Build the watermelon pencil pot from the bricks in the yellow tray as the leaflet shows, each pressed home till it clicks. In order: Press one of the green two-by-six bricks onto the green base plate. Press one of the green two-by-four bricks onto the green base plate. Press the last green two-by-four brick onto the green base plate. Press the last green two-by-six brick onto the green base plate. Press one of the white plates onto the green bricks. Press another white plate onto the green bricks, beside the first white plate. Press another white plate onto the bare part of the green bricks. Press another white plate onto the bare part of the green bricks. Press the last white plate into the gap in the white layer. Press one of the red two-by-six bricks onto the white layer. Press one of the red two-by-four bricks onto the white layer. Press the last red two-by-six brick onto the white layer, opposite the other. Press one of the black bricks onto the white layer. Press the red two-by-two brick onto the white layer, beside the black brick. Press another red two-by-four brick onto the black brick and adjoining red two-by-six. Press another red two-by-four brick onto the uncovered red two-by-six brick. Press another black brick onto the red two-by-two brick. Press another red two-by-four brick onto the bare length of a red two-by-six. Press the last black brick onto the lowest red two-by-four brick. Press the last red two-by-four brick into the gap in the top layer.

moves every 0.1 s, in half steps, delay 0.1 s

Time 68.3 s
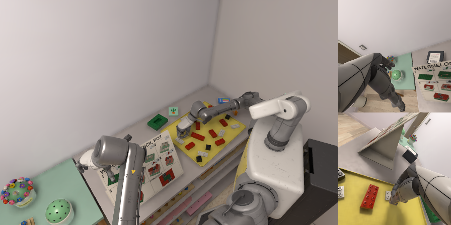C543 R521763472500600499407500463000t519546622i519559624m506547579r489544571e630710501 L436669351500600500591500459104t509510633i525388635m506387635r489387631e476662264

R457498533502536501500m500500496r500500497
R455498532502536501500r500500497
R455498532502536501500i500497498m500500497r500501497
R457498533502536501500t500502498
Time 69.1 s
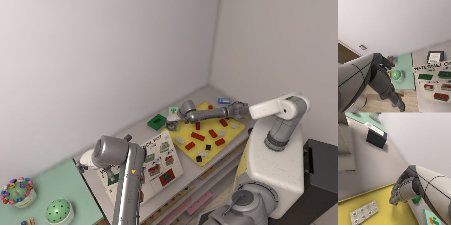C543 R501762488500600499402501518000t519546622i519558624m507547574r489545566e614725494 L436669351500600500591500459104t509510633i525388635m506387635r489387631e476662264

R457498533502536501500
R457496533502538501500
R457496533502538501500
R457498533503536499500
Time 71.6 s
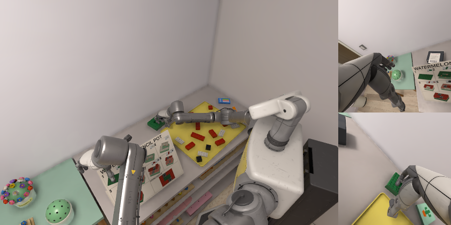C543 R488762497500600501414499551028t515520622i517581623m507547580r489543571e596731487 L436669351500600500591500459104t509510633i525388635m506387635r489387631e476662264

R548500467498462499500t500501500
R548498467498462499500
R546500466497462501500
R546500466497462501500
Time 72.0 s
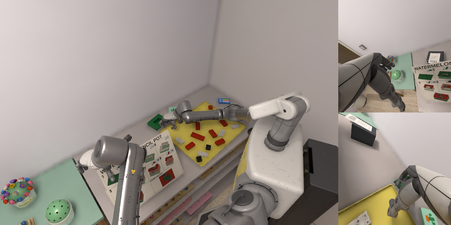C543 R498762490500600501403500525026t515521622i517581623m507547580r489543571e609727492 L436669351500600500591500459104t509510633i525388635m506387635r489387631e476662264

R546500466498462499500
R546500466498462499500
R546500466498462499500
R546498466498462499500
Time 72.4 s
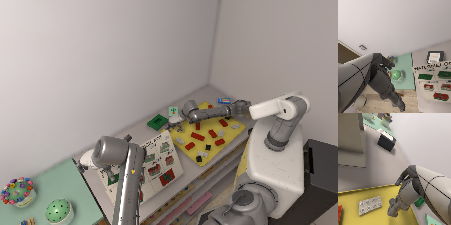C543 R507762483500600500400500496026t515521622i517581623m507547580r489543571e619722496 L436669351500600500591500459104t509510633i525388635m506387635r489387631e476662264

R546500466498462499500
R546500466498462499500
R548500467498464499500
R548500467498464499500
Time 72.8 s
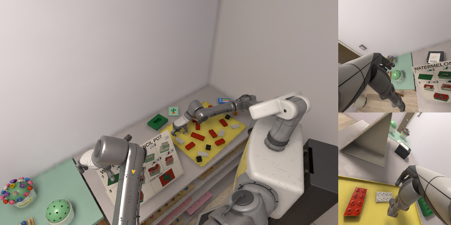C543 R517762475500600500405500468026t515521622i517581623m507547580r489543571e627714500 L436669351500600500591500459104t509510633i525388635m506387635r489387631e476662264

R546498466498462499500
R546498466498462499500
R546500466498462499500
R546500466500462500500
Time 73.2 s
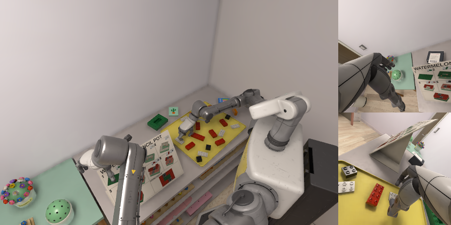C543 R527762468500600500418500443026t515521622i517581623m507547580r489543571e632705503 L436669351500600500591500459104t509510633i525388635m506387635r489387631e476662264

R544500465500462500500
R546500466498462499500
R546500466498462499500
R545498468499464497500
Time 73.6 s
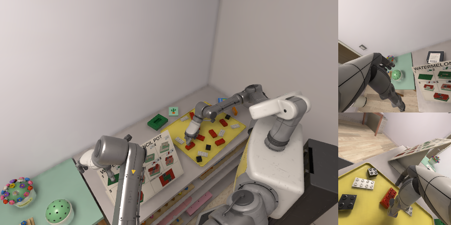C543 R537763460499600500438500422026t515521622i517581623m507547580r489543571e634698506 L436669351500600500591500459104t509510633i525388635m506387635r489387631e476662264

R544498465499464497500
R546500466500462500500
R545502468500462500500
R543508469499464497500
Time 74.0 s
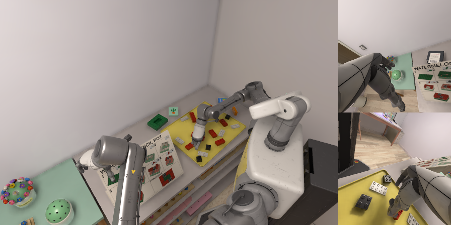C543 R546762453499600500462500408026t515521622i517581623m507547580r489543571e634695507 L436669351500600500591500459104t509510633i525388635m506387635r489387631e476662264

R536516473499470497500
R523522482498482499500
R513524490500490500500
R506516496
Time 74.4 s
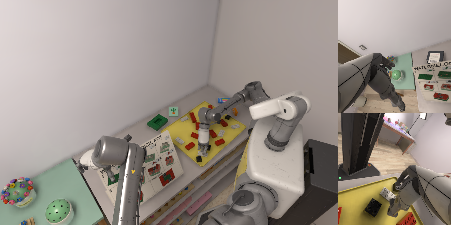C543 R554766448500600500483500402026t515521622i517581623m507547580r489543571e633696507 L436669351500600500591500459104t509510633i525388635m506387635r489387631e476662264

hold
hold
R501498498
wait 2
R500506500
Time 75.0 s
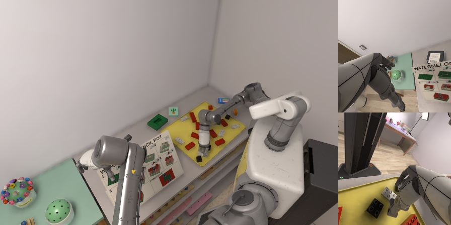C543 R554768447500600500484500401026t515521622i517581623m507547580r489543571e633697506 L436669351500600500591500459104t509510633i525388635m506387635r489387631e476662264

R498516499
R499524497
R499526497t500501500i500499500
R501524498t501504500i501495500
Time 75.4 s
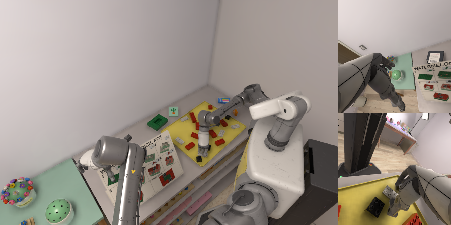C543 R554771447500600500484500401026t515521622i517581623m507547580r489543571e632700506 L436669351500600500591500459104t509510633i525388635m506387635r489387631e476662264

R501518498
R503508499t501504500i501495500
Rt501504500i500496500
Rt501504500i500496500
